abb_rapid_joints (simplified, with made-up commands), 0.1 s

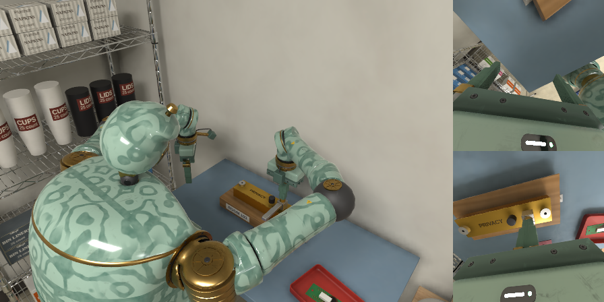R joints 107 21 -99 81 -114 103 26, 548 -101 989, 0 0 -100, -1 -100 0, 0. L joints 85 49 -67 119 138 -134 -111, 426 216 1008, 1 0 -100, -74 -67 -1, 110. Torso joints 300. Base. Camera -195 -528 1714, 62 56 -55, 67 -74 -1
T_ROB_R: MoveAbsJ [106.8,21.5,-99.5,80.5,-113.5,102.6,26.3], v10, fine, tool0;
T_ROB_R: g_MoveTo 0.0;
T_ROB_L: MoveAbsJ [85.2,49.4,-66.7,119.1,137.6,-133.7,-110.9], v10, fine, tool0;
T_ROB_L: g_MoveTo 110.0;
Set_torso [300.5];
Set_base [0.0,0.0,0.0];

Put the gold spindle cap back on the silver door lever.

T_ROB_R: MoveAbsJ [106.2,21.2,-99.8,80.1,-113.5,102.3,26.3], v80, fine, tool0;
T_ROB_L: MoveAbsJ [85.5,49.3,-66.7,118.8,137.8,-133.8,-111.0], v20, fine, tool0;
Set_torso [299.3];
Set_base [0.0,-0.1,0.0];
